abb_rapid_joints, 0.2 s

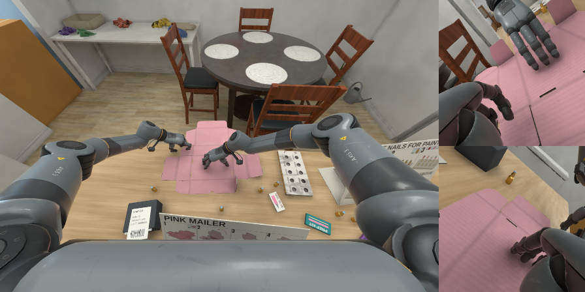R joints 70 31 -117 69 -17 24 80, 495 17 18, -1 0 -100, -4 100 0, 96, tips 17 -13 122, 29 106 123, 6 107 124, -18 107 121. L joints 54 45 -99 45 -13 48 65, 594 213 23, 2 -11 -99, -21 97 -11, 32, tips 17 -12 113, 27 -76 109, 6 -44 75, -13 -40 67. Torso joints 794. Base. Head 0 54. Camera 123 0 719, 58 0 -81, 0 -100 0
T_ROB_R: MoveAbsJ [70.1,31.1,-117.1,68.6,-16.7,23.8,79.9], vmax, fine, tool0;
T_ROB_R: g_MoveTo 96.0;
T_ROB_R: Set_thumb [16.9,-13.0,121.7];
T_ROB_R: Set_index [29.1,106.4,123.3];
T_ROB_R: Set_middle [5.6,106.9,124.3];
T_ROB_R: Set_ring [-18.0,106.8,120.9];
T_ROB_L: MoveAbsJ [53.8,45.0,-99.0,44.9,-12.9,48.0,64.7], vmax, fine, tool0;
T_ROB_L: g_MoveTo 31.7;
T_ROB_L: Set_thumb [17.2,-11.8,112.9];
T_ROB_L: Set_index [26.6,-76.1,109.3];
T_ROB_L: Set_middle [5.6,-43.9,75.1];
T_ROB_L: Set_ring [-13.1,-40.5,66.8];
Set_torso [794.1];
Set_base [0.0,0.0,0.0];
Set_head [0.0,54.5];

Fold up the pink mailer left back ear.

T_ROB_R: MoveAbsJ [68.5,29.8,-116.8,65.9,-16.3,24.4,78.8], vmax, fine, tool0;
T_ROB_R: Set_thumb [17.0,-13.1,121.7];
T_ROB_R: Set_index [29.1,105.5,123.5];
T_ROB_R: Set_middle [5.6,107.0,124.4];
T_ROB_R: Set_ring [-18.2,107.0,120.9];
T_ROB_L: MoveAbsJ [52.4,40.8,-99.3,38.0,-11.4,50.4,62.6], vmax, fine, tool0;
T_ROB_L: g_MoveTo 27.6;
T_ROB_L: Set_thumb [17.2,-13.8,111.9];
T_ROB_L: Set_index [26.6,-74.1,108.3];
T_ROB_L: Set_middle [5.6,-43.4,75.3];
T_ROB_L: Set_ring [-13.0,-40.3,67.4];
Set_head [0.0,54.4];
